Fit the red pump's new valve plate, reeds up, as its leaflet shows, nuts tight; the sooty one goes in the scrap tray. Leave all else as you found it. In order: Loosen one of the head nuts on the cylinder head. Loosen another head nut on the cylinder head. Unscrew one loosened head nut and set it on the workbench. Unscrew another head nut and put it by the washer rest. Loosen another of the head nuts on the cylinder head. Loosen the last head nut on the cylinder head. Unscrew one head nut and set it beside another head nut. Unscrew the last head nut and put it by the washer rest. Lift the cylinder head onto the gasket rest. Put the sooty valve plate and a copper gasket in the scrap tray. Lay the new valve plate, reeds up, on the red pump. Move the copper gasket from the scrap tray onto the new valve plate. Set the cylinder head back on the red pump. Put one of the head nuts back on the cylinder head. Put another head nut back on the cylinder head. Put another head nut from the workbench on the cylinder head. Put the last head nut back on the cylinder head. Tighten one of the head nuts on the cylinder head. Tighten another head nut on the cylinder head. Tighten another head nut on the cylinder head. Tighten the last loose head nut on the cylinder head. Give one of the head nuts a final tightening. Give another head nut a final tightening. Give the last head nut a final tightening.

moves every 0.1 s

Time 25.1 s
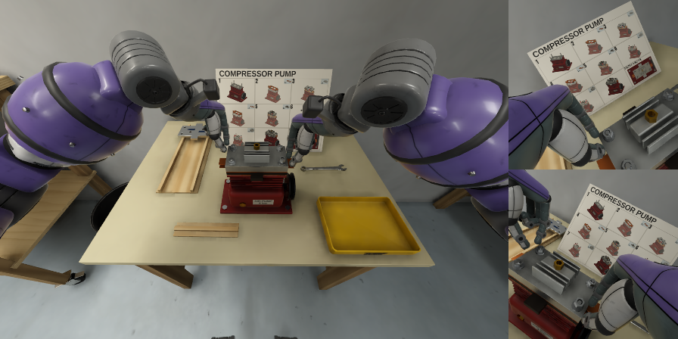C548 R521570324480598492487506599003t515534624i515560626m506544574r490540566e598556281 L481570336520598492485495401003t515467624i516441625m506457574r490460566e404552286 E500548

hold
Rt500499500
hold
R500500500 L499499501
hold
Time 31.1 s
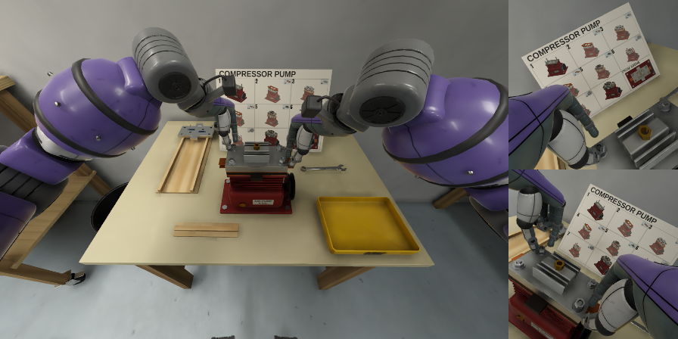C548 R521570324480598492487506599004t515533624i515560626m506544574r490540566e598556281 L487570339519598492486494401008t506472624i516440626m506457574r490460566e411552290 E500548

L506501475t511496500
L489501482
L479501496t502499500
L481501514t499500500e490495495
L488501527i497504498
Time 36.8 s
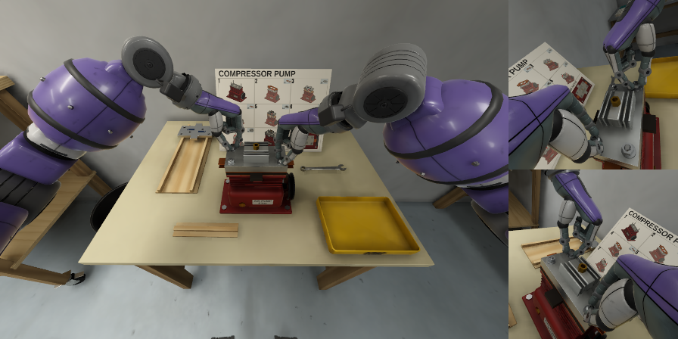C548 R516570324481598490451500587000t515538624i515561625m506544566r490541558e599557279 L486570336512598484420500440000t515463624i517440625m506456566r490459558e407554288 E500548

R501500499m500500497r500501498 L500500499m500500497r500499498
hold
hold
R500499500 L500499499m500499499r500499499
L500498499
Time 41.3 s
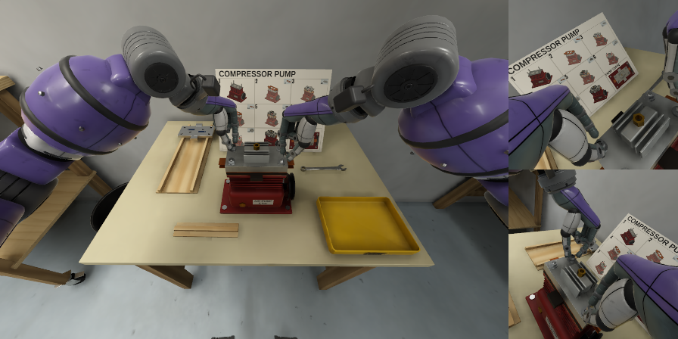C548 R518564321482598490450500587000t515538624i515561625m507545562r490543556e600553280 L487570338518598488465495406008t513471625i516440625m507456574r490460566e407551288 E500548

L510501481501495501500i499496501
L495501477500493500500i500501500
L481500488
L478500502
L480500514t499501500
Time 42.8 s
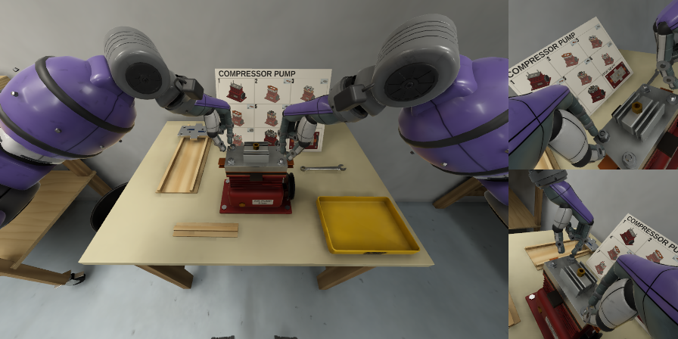C548 R518564321482598490450500587000t515538624i515561625m507545562r490543556e600553280 L483569336517598489456497410007t515469625i515438626m507456574r490460566e403551285 E500548

L507500500502519498500
L507502500502518498500
L506503499501515499500
L505503499501510500500i499499499
L503503499501506500500t500496500i500502500
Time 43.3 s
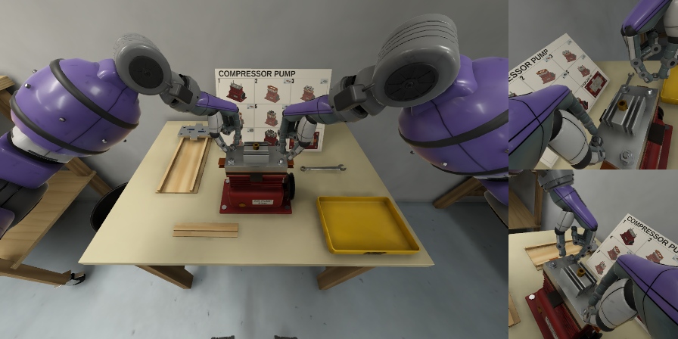C548 R518564321482598490450500587000t515538624i515561625m507545562r490543556e600553280 L486570336516598487434500425010t515471625i515436625m507456574r490460566e404552286 E500548

L501502500500503499500t500494500i500501500
Li500499500
L500500500500500500500t500495500i500499500
Lt500495500
Lt500495500
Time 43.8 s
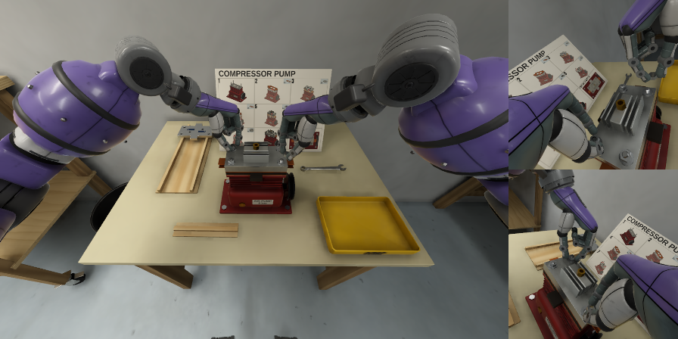C548 R518564321482598490450500587000t515538624i515561625m507545562r490543556e600553280 L486570336516598487433501426003t515463625i515435626m507456574r490460566e405553286 E500548

Lt500495500
Lt500498499i500504499
Rt503513495 Lt501493497i501508498m500500499r500500498
Lt502489495i502513496m500500497r500500497
Lt501486495i502514496
Lm500500497r500500497
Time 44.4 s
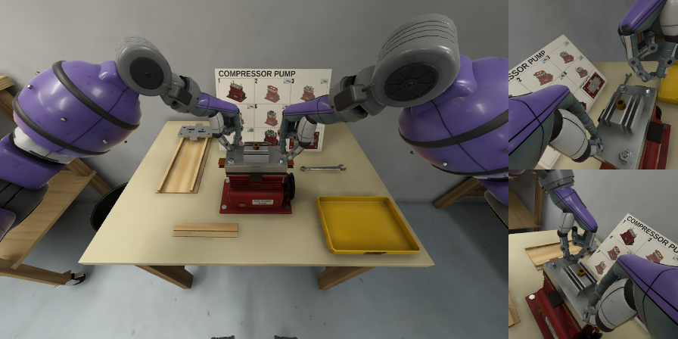C548 R518564321482598490450500587000t516538624i515561625m507545562r490543556e600553280 L486570336516598487433501426000t515461624i516438625m507456572r490460563e405553286 E500548

Lm500500497r500500497
Lm500500497
Lm500500497r500500497
Rt501510497i502490497
Rt500503499i500497499 L500499500m500500497r500499497
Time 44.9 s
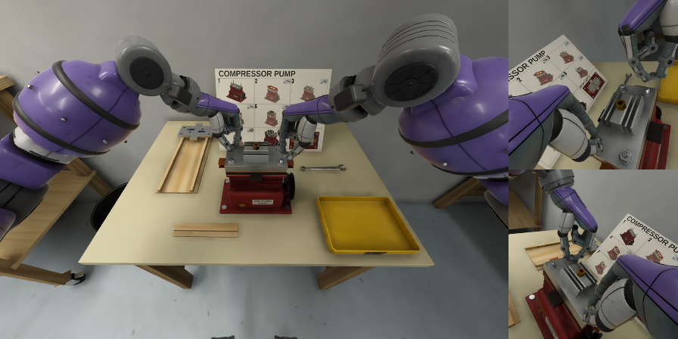C548 R518564321482598490450500587000t516538624i515561625m507545562r490543556e600553280 L486570336516598487433501426000t515461624i515439625m507456567r490459559e405553286 E500548

Rt500499500i500501500
Rt500499500i500501500 L500499500
Rt500498500i500502500 L500499500m500500497r500499498
Rt500498500i500502500
Rt500496500i499504500 L500499500
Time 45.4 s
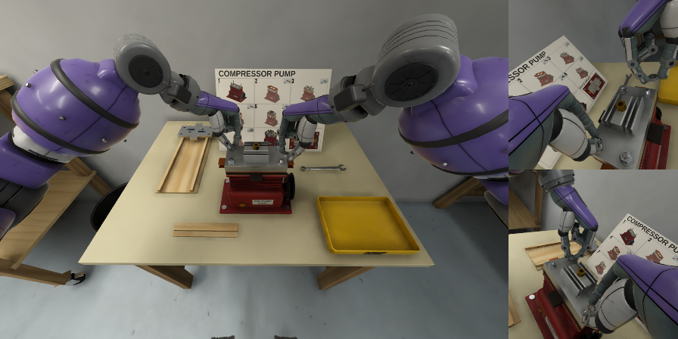C548 R518564321482598490450500587004t516535624i515563625m507545562r490543556e600553280 L486569336516598487433501426000t515456623i516444624m507456563r490458556e405552286 E500548

Rt500495500i500502500m500500502r500499502 Lt501494498i501506498m500499500r500499500
Rt500495500i499500500m500497504r500499505 Lt501493497i501507497
Ri500499500m500500506r500499505 Lt501492497i501508497
Rm500498505r500499506 L500501500
Rm500500507r500499505 L500500500
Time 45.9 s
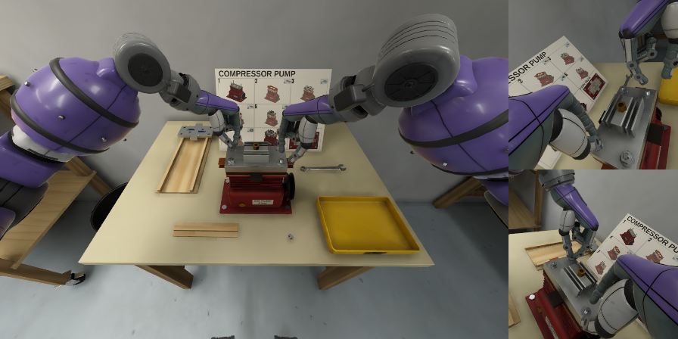C548 R518564321482598490450500587010t515530624i515565626m507544568r490542562e600553280 L486569336516598487433501426000t515456622i516443624m507455563r490457556e405552286 E500548

R501499499500499500500r500499504 L499498500
R504497495500497500500m500501504 L497488498
R509495489500495500500 L491480494m500500499
R521498478500491500500m500501502 L476483483500501500500t501493497i502509497
R532505469500487500500r500500501 L462495474500502500500
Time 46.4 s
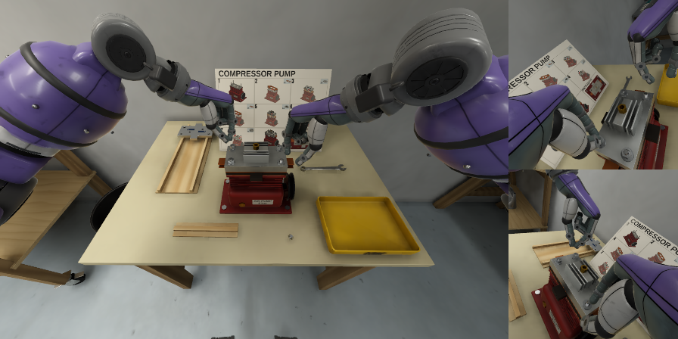C548 R522563316483598489443500582010t515529624i515565626m507544573r490541565e605552275 L481563333516598487432501426000t516454622i516444624m507455563r490457556e401550284 E500548

R492499507500503500500 L509502506500499500500t499502502i499499502m499502512r500503510
Li499499502
Li499501501
Li501505500m500499503
L500498496i501506499
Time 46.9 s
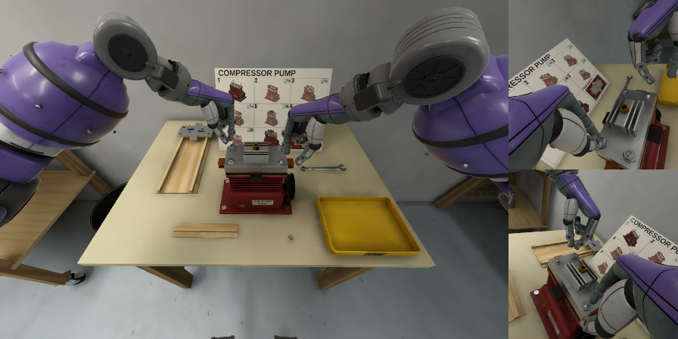C548 R520563318483598489446500584010t516529624i515565625m507544574r490541566e603552277 L483564334516598486433501426000t515457624i516444626m506457574r490460566e403550286 E500548

R501500496500499500500 L500500500t500506500i500500499
R505504492500497500500 L499504505499497500500
R509508481500494500500 L499506506498493501500
R514513469500490500500 L498508507498490502500t500505500i499495500
R515521463500487500500 L498510508498489503500t500504500
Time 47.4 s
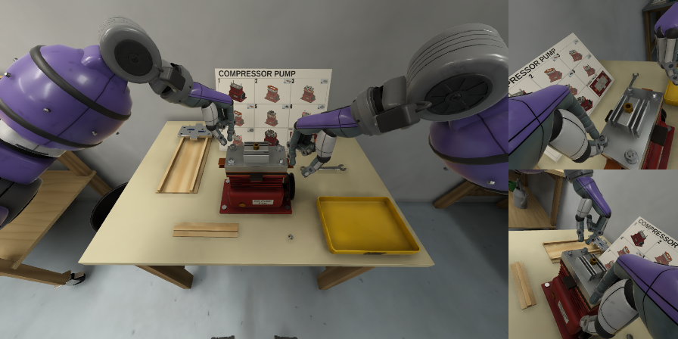C548 R524566310484598488438500579010t516529624i515565625m507544574r490541566e608553270 L483566336516598486440498420000t515463624i516444625m506456575r490460566e404550286 E500548

R512530465500489501500 L498512506498492502500t500504500i499496501
R508539468499493500500 L500511505499495501500
R503544476499497500500 L504506506499494500500
R499550482 L511502507500493500500
R497551487 L518500500500495500500
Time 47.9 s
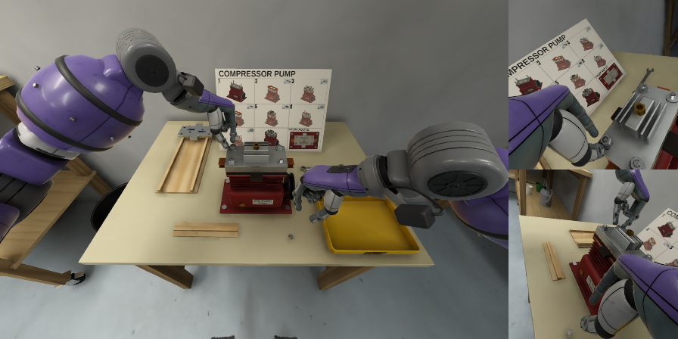C548 R527586296485598486430500571010t516529624i515565625m507544574r490541566e617556252 L484570340516598486450495413004t514467624i515440626m506456575r490460566e407552288 E500548

R497550487 L519500490500497500500
R497546488 L508500478500495500500t505497500
R498539490 L495501476500494500500t510494500e486499490
R498528493 L481501489500495500500e482497487
R498516496 L479500506500497500500t501499500e487497491
